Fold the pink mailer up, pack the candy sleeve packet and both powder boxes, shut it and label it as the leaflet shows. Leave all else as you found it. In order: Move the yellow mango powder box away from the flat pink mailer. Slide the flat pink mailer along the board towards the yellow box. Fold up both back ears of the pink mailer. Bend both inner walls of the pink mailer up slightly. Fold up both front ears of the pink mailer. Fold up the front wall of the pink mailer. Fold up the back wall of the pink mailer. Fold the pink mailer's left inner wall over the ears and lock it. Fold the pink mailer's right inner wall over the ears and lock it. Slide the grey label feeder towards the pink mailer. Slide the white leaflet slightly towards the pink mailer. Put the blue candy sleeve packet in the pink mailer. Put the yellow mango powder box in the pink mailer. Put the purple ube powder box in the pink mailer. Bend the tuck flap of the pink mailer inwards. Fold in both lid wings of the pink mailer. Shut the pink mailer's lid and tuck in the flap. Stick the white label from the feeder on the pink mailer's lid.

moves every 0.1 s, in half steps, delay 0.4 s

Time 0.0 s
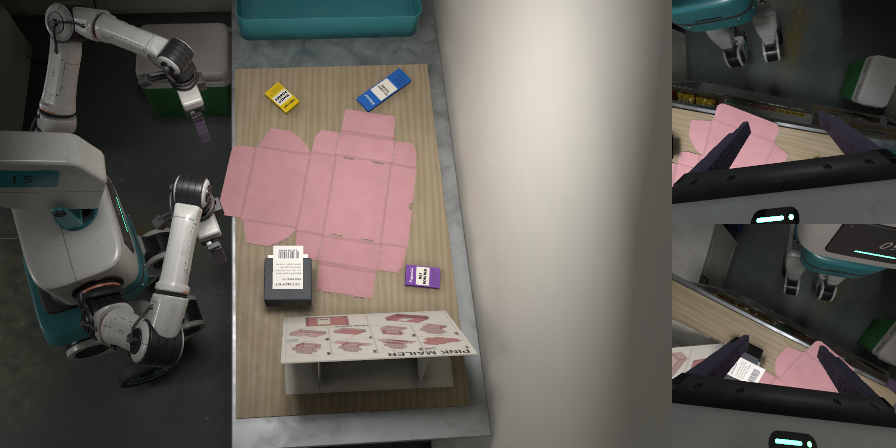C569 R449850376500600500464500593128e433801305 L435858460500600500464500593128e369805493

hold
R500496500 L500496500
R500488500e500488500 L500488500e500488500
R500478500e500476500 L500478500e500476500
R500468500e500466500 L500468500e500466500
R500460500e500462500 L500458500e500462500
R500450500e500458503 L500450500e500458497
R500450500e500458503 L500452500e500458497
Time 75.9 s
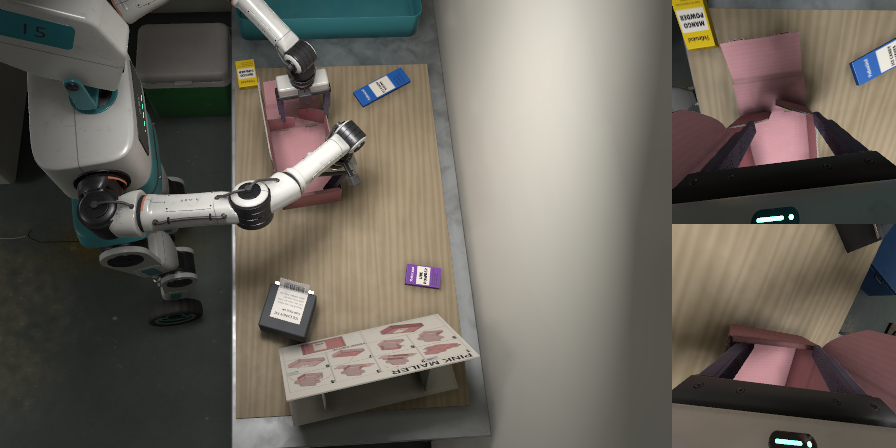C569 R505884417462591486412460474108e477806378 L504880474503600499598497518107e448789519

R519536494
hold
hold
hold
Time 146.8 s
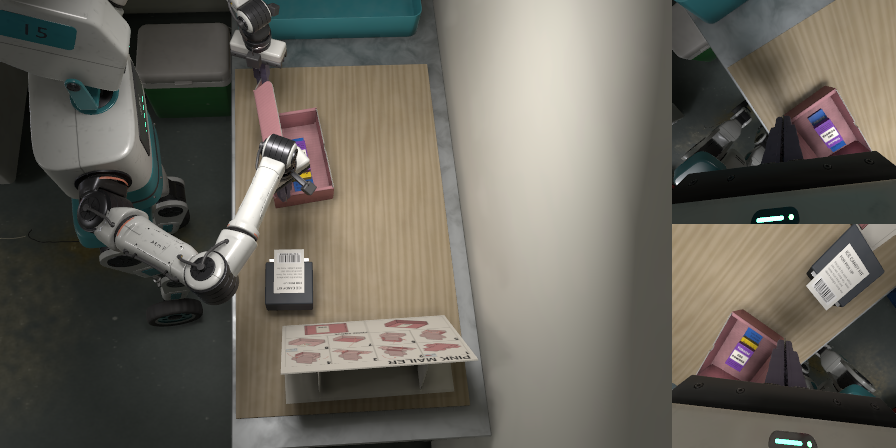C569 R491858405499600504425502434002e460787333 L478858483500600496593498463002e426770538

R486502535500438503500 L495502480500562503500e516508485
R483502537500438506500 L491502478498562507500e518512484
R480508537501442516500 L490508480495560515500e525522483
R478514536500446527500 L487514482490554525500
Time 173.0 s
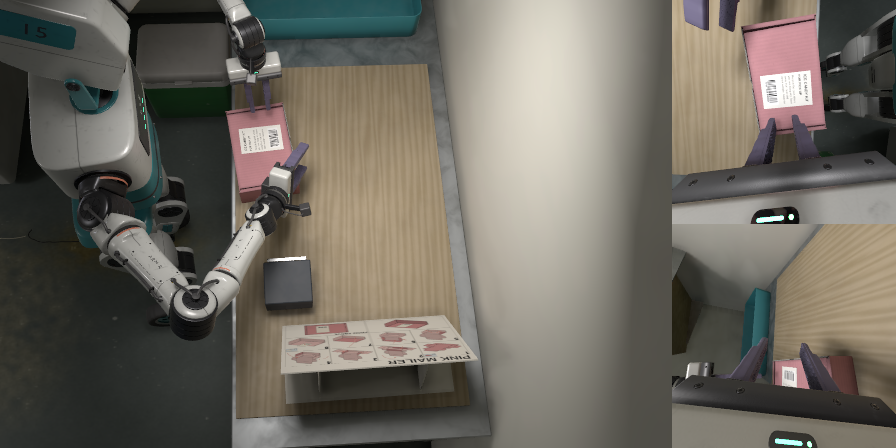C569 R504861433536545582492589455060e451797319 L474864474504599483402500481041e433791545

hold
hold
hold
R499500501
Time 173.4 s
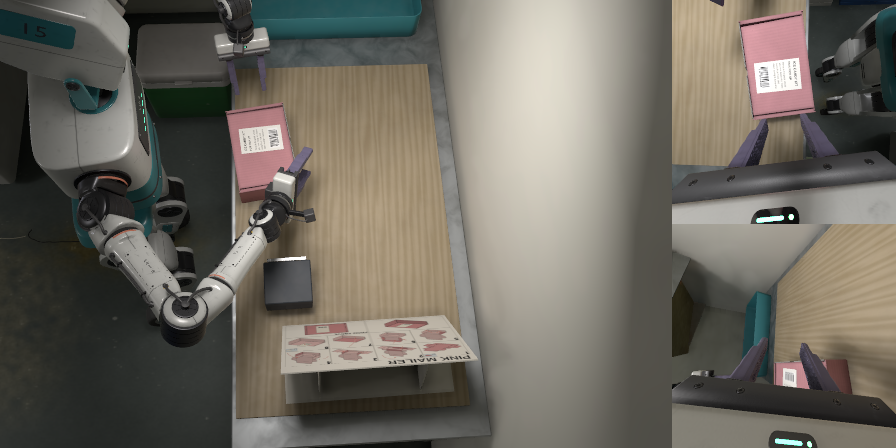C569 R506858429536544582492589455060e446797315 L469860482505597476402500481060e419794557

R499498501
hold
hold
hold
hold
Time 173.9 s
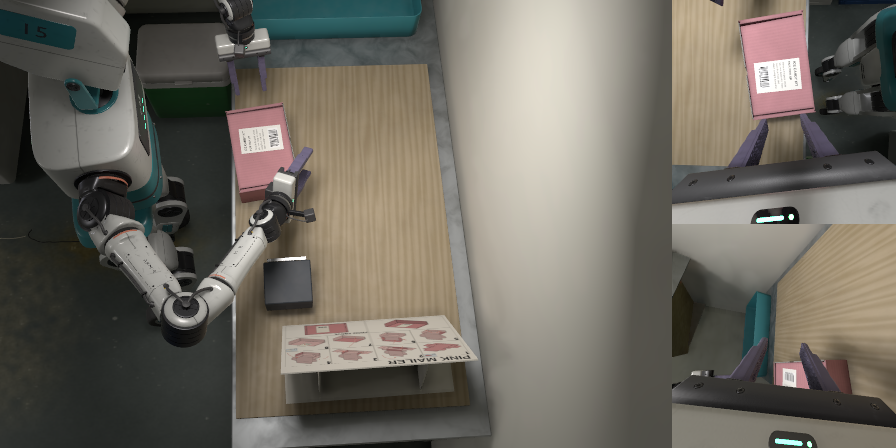C569 R506858429536545582492589455060e447796315 L469861482504597476402500481060e419794557

hold
hold
hold
hold
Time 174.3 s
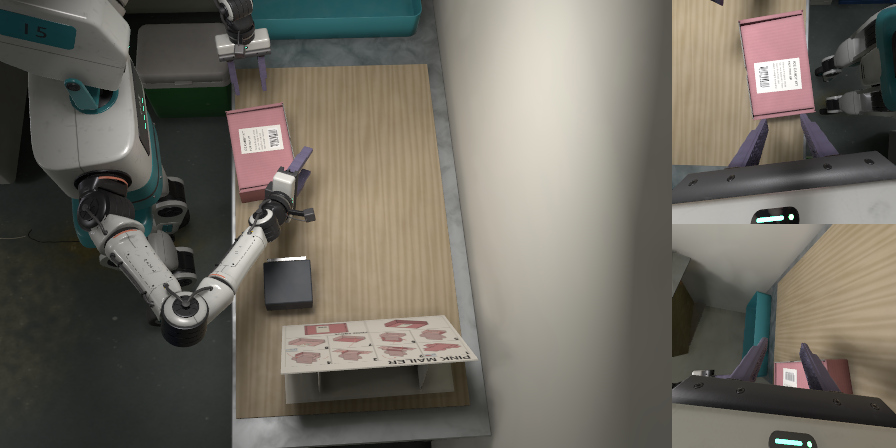C569 R506858429536545582492589455060e447796315 L469861482504597476402500481060e419794557

hold
hold
hold
hold
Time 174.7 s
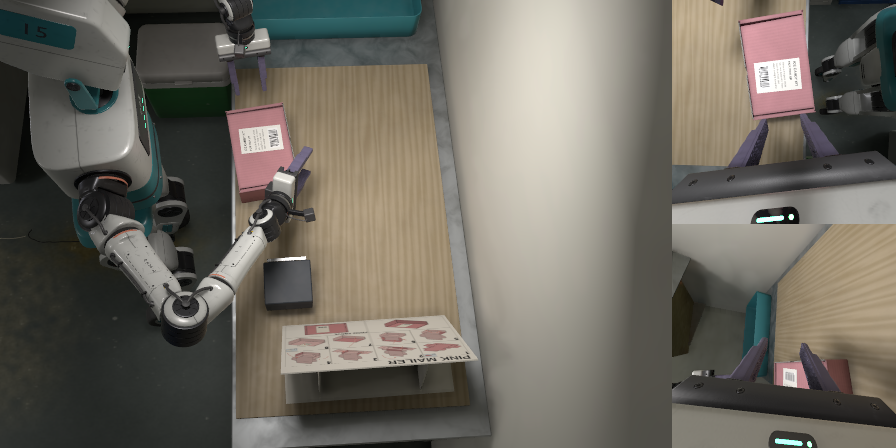C569 R506858429536545582492589455060e447796315 L469861482504597476402500481060e419794557

done
